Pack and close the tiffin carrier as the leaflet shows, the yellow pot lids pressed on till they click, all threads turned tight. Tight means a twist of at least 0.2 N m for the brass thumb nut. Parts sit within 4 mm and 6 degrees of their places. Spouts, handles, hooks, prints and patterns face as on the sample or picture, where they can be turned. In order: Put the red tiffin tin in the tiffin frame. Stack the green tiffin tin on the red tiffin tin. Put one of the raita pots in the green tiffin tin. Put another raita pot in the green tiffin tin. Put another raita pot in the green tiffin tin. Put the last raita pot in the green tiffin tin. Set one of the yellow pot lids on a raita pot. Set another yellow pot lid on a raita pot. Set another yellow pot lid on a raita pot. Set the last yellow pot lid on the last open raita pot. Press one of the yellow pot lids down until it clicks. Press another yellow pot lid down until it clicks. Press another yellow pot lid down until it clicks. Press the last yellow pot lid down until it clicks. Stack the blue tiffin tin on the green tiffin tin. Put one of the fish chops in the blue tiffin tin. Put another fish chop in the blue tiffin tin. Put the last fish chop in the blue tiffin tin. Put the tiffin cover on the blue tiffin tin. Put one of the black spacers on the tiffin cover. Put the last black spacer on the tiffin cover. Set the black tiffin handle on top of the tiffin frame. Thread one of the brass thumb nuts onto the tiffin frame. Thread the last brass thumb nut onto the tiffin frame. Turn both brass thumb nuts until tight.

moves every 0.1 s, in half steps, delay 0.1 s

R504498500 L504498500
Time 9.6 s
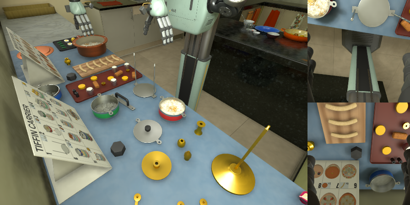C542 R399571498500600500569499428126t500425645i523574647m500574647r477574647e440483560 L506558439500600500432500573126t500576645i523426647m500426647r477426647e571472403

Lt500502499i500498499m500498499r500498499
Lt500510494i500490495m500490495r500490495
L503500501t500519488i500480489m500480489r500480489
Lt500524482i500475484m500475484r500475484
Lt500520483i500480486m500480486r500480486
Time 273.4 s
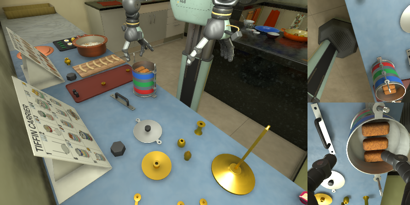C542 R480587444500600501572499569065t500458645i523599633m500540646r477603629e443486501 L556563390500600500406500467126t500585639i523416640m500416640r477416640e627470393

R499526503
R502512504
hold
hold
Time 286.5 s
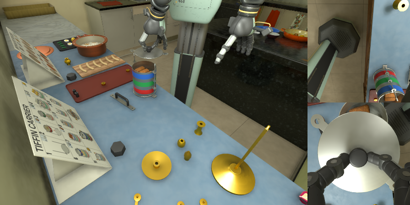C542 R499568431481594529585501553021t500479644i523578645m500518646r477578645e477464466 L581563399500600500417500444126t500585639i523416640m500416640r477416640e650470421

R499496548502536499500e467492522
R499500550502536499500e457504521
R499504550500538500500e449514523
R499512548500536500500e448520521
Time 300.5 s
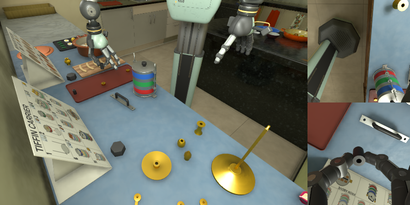C542 R443587429499600500598501480011t500485644i523582643m500514646r477584643e428494498 L581563399500600500417500444126t500586639i523416640m500416640r477416640e650470421

R603456502e526458473
R603458502499498498500e535454468
R603460502e539456466
R604464504e538468461
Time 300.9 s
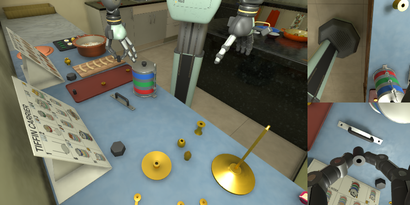C542 R465578429499600500598501480011t500485644i523578645m500514646r477584643e434484492 L581563399500600500417500444126t500585639i523416640m500416640r477416640e650470421

R606470503e542474455
R606476503e553464454
R604484504e557468454
R592496503e549486456
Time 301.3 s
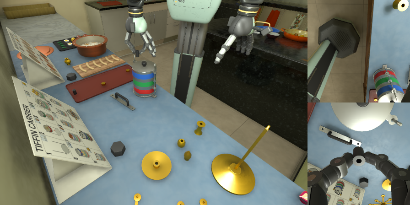C542 R488571429499600499598501481011t500485644i523578645m500514646r477584643e444476484 L581563399500600500417500444126t500586639i523416640m500416640r477416640e649470421

R573512504
R548520504
R522522502
R504516503
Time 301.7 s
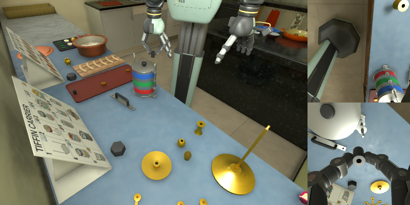C542 R505574430499600500598501481011t500485644i523578645m500514646r477584643e453475475 L581563399500600500417500444126t500586639i523416640m500416640r477416640e650470421

R499506503
hold
hold
hold
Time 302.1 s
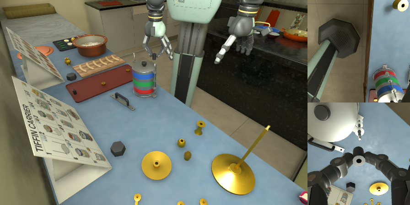C542 R505575430500600500598500481011t500485644i523578645m500514646r477584643e452476474 L581563399500600500417500444126t500586639i523416640m500416640r477416640e650470421

hold
R497500504
R496502502
hold
